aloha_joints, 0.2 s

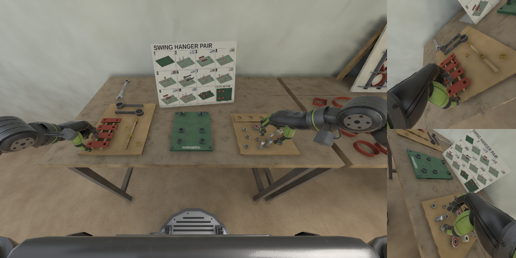R joints 69 89 -66 129 90 -52 1, 384 -282 80, 5 3 -100, 78 62 6, 36, tips 15 20 124, 24 69 126, 6 73 125, -10 40 66, -21 39 60. L joints 70 99 -77 128 64 -50 39, 386 400 40, 3 1 -100, -100 0 -3, 28, tips 15 -15 125, 15 -74 126, 6 -43 74, -10 -40 66, -21 -39 60. Torso joints 328. Base. Head 0 50. Camera 96 0 462, 64 0 -76, 0 -100 0
[1.224, 1.730, -1.350, 2.227, 1.121, -0.875, 0.682, 0.29, 0.015, -0.015, 0.125, 0.015, -0.074, 0.126, 0.006, -0.043, 0.074, -0.010, -0.040, 0.066, -0.021, -0.039, 0.060, 1.210, 1.558, -1.156, 2.249, 1.579, -0.911, 0.021, 0.38, 0.015, 0.020, 0.124, 0.024, 0.069, 0.126, 0.006, 0.073, 0.125, -0.010, 0.040, 0.066, -0.021, 0.039, 0.060, 0.328, 0.000, 0.000, 0.000, -0.001, 0.871]

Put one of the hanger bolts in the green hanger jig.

[1.221, 1.731, -1.353, 2.228, 1.116, -0.871, 0.686, 0.21, 0.015, -0.022, 0.124, 0.016, -0.062, 0.124, 0.006, -0.043, 0.074, -0.010, -0.040, 0.066, -0.021, -0.039, 0.060, 1.178, 1.566, -1.179, 2.257, 1.569, -0.859, -0.007, 0.25, 0.015, 0.029, 0.124, 0.024, 0.065, 0.126, 0.006, 0.068, 0.125, -0.010, 0.040, 0.066, -0.021, 0.039, 0.059, 0.328, 0.000, 0.000, 0.000, -0.001, 0.871]
